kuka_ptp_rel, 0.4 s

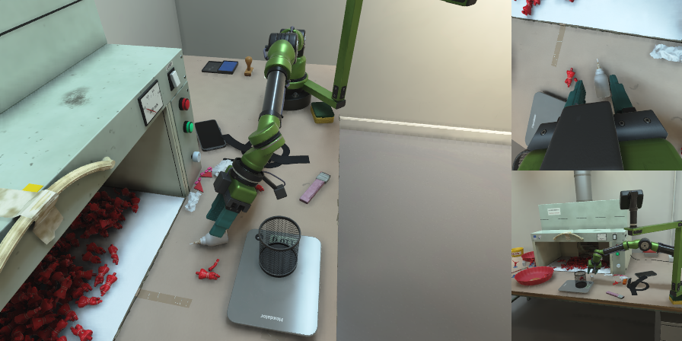R joints -46 68 2 39 -53 62 69, 541 431 64, 59 -3 -81, -31 -93 -19, 46. Camera 714 863 615, -41 -63 -66, -83 55 -1

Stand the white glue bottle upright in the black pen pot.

PTP_REL {A1 -0.05, A2 2.14, A3 -0.23, A4 0.18, A5 0.11, A6 -2.64, A7 2.00}
